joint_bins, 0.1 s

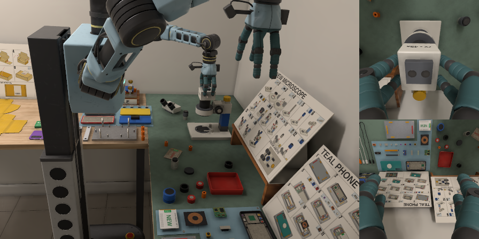R joints 160 43 -140 73 -49 110 105, 442 -358 1341, 0 0 -100, 0 100 0, 112, tips 19 -66 131, 19 66 131, -19 66 131, -19 -66 131. L joints 92 57 -92 102 -91 87 135, 493 252 1030, 5 -1 -100, 1 100 -1, 52, tips 19 34 130, 19 -34 131, -19 -34 131, -19 34 131. Torso joints 761. Base. Camera 169 -1008 1530, 14 88 -46, 99 -12 7

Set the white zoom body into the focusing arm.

128 128 128 128 128 128 128 255 128 128 128 128 128 128 128 128 128 128 128 128 125 128 127 128 126 125 128 83 128 128 128 128 128 128 128 128 128 128 128 128 128 128 128 128
